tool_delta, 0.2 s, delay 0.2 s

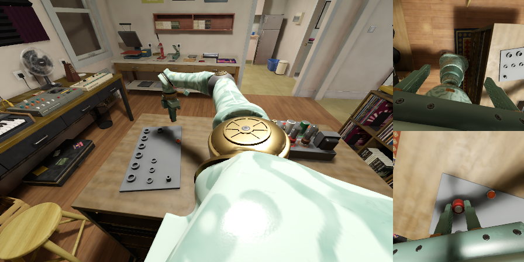R -129 433 654, 0 100 1, 56 1 -83, 23. L -345 169 21, 0 100 0, 31 0 95, 110. Base. Head -72 39. Camera 544, 0 63 78, 100 0 0

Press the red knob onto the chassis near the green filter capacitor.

R554535445499500500477 L500500500 B500500500
